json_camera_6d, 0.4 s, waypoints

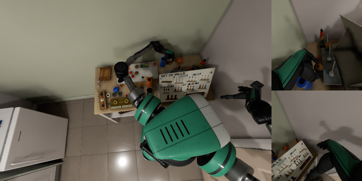R 488 12 628, -24 -10 96, 91 -37 19, 96, tips 15 -12 123, 21 106 124, 4 106 125, -13 107 122, -28 104 102. L 290 -241 1054, 25 70 67, -91 40 -9, 17, tips 15 -24 125, 15 -69 125, 6 -43 69, -10 -41 61, -21 -40 56. Base. Camera 1070, -9 -36 -93
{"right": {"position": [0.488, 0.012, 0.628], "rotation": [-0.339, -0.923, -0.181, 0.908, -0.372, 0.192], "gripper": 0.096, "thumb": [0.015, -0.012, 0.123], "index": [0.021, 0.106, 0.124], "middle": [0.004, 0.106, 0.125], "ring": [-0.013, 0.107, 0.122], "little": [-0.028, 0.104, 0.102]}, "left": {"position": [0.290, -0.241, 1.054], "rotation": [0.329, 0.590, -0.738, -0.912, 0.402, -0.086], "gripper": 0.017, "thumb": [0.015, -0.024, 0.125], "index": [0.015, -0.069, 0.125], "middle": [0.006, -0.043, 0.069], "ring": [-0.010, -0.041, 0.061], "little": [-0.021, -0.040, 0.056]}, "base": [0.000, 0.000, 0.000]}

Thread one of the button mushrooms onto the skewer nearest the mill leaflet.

{"right": {"position": [0.488, 0.012, 0.628], "rotation": [-0.339, -0.923, -0.181, 0.908, -0.372, 0.193], "gripper": 0.096, "thumb": [0.015, -0.012, 0.123], "index": [0.021, 0.106, 0.124], "middle": [0.004, 0.106, 0.125], "ring": [-0.013, 0.107, 0.122], "little": [-0.028, 0.104, 0.102]}, "left": {"position": [0.381, -0.252, 1.008], "rotation": [0.281, 0.599, -0.750, -0.928, 0.369, -0.053], "gripper": 0.002, "thumb": [0.015, -0.029, 0.123], "index": [0.015, -0.062, 0.124], "middle": [0.006, -0.043, 0.069], "ring": [-0.010, -0.041, 0.061], "little": [-0.021, -0.039, 0.056]}, "base": [0.000, 0.000, 0.000]}
